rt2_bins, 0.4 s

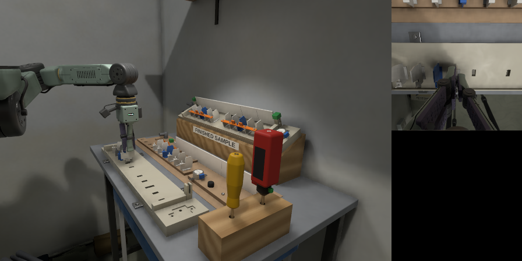R 561 58 74, 0 0 -100, -8 -100 0, 2. Base. Camera 276 -690 339, 59 76 -26, 79 -61 1

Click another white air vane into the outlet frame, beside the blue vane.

0 128 128 120 128 128 128 255 128 128 128
